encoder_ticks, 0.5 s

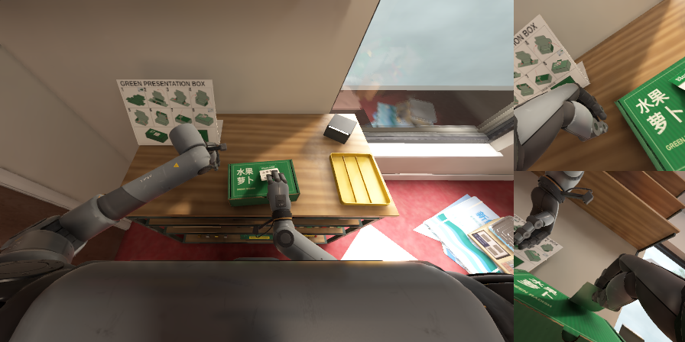R joints -16 31 -53 122 84 50 -79, 434 -51 932, 87 9 -49, 49 2 87, 0, tips 17 40 123, 24 52 125, 6 55 124, -13 49 121. L joints 19 50 -42 123 30 -81 65, 491 161 934, -22 -10 -97, -97 -10 23, 3, tips 17 -37 124, 24 -57 125, 6 -56 125, -13 -57 121. Torso joints 749. Base. Head 0 58. Camera 119 0 1489, 53 0 -85, 0 -100 0
1871,2401,1448,3438,3008,2616,1145,0,17,40,123,24,52,125,6,55,124,-13,49,121,2260,2621,1566,3446,2386,1123,2788,3,17,-37,124,24,-57,125,6,-56,125,-13,-57,121,749,0,0,2048,2048,2709

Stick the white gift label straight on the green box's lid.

1867,2403,1433,3418,2980,2632,1173,0,18,48,121,24,47,122,6,54,123,-13,49,121,2260,2621,1566,3446,2386,1123,2788,3,17,-36,124,25,-56,125,6,-57,125,-14,-57,121,749,0,0,2048,2049,2709
